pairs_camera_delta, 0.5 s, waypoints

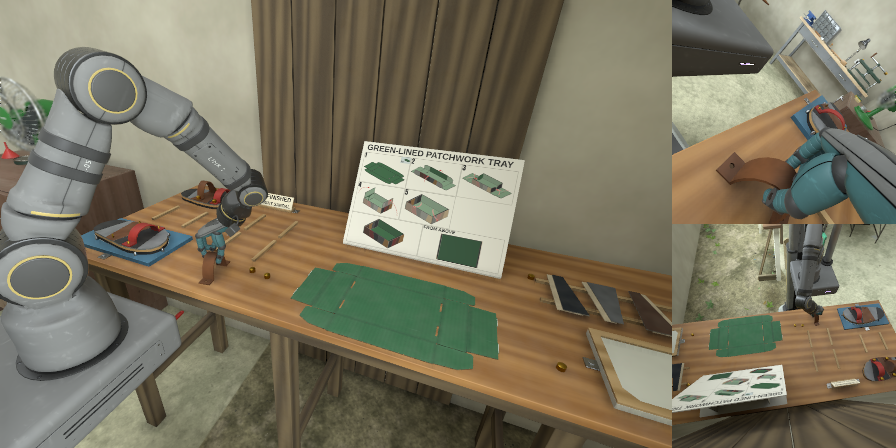R -295 83 805, -3 89 45, -98 -12 17, 4, tips 13 28 105, 13 52 105, 5 37 62. Base. Camera 486, 3 -89 -45

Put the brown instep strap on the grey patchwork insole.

grip=-4 thumb thumb_x=+1 thumb_y=+9 thumb_z=-3 index index_x=+2 index_y=-10 index_z=-3 middle middle_x=+0 middle_y=+0 middle_z=-3 | base forward=+0 left=+0 turn_left=+0.0
